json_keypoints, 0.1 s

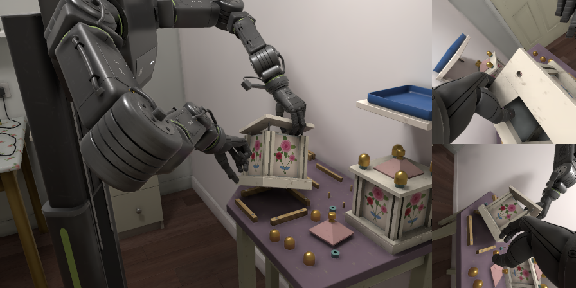R 332 -87 160, 39 -3 -92, 35 93 12, 33, tips 12 17 105, 20 62 105, 5 62 105, -8 34 56, -17 33 50. L 469 89 193, 4 3 -100, -64 77 0, 25, tips 12 -19 104, 19 -53 102, 5 -59 105, -9 -33 55, -18 -33 50. Base. Camera 352 -877 555, -8 92 -37, 100 6 -6
{"right": {"points": [285.5, -83.6, 270.4, 323.1, -111.3, 156.8, 341.6, -62.5, 163.2], "thumb": [12.2, 16.5, 104.8], "index": [20.0, 61.8, 105.5], "middle": [5.3, 61.6, 104.9], "ring": [-8.0, 34.1, 55.8], "little": [-17.5, 33.2, 50.1]}, "left": {"points": [464.5, 86.0, 312.7, 454.4, 106.3, 192.8, 483.1, 72.3, 192.9], "thumb": [12.3, -19.0, 104.3], "index": [19.4, -53.3, 102.5], "middle": [5.1, -58.9, 105.1], "ring": [-8.6, -33.3, 55.2], "little": [-17.6, -32.6, 49.9]}, "base": [0.0, 0.0, 0.000]}

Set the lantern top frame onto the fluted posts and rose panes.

{"right": {"points": [285.7, -83.5, 270.3, 323.4, -111.0, 156.7, 341.7, -62.6, 163.0], "thumb": [12.3, 16.5, 104.8], "index": [20.0, 61.6, 105.4], "middle": [5.3, 61.5, 104.9], "little": [-17.3, 33.2, 50.2]}, "left": {"points": [463.3, 83.0, 308.7, 447.2, 104.7, 187.7, 487.2, 56.3, 189.9], "thumb": [12.1, -18.9, 104.4], "index": [24.3, -88.0, 103.5], "middle": [5.1, -59.8, 105.6], "ring": [-9.1, -34.4, 56.4], "little": [-17.0, -32.5, 49.9]}, "base": [0.1, 0.0, 0.000]}
